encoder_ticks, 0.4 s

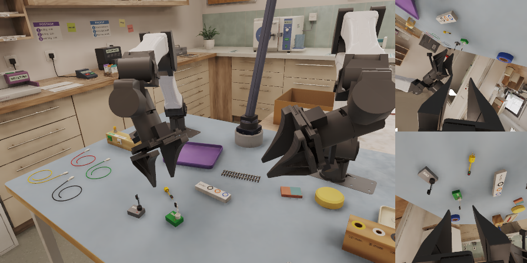R joints 36 39 60 61 68 -42, 434 20 92, 4 49 -87, -99 12 2, 48. L joints -17 -23 136 26 29 -26, 341 239 151, 56 -75 -37, 69 66 -30, 36. Camera 755 422 424, -69 -61 -40, -64 76 -6
2463,2493,2728,2742,2825,1567,48,1857,1789,3591,2346,2379,1747,36

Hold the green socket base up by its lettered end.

2468,2502,2718,2750,2839,1523,48,1863,1791,3588,2346,2381,1745,36
